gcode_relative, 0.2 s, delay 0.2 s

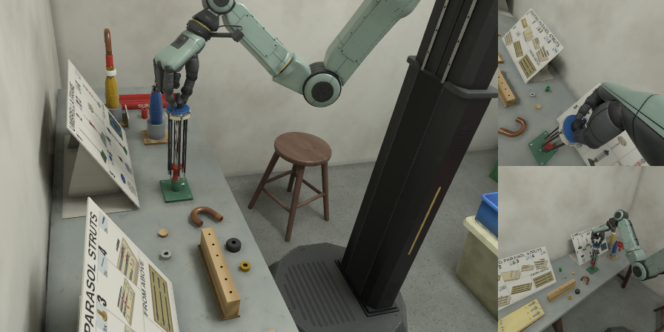R 620 -66 291, 0 2 -100, 90 44 1, 8, tips 14 36 149, 26 73 150, 8 54 83, -13 51 75. Base. Camera 759 895 757, -29 -78 -55, -96 27 12

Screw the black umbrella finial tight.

G91 G1 X0.0 Y0.0 Z0.0 A0.0 B0.0 C0.0 S12.8
M100 (thumb) -5.0 -17.7 3.8
M100 (index) -2.2 15.9 3.6
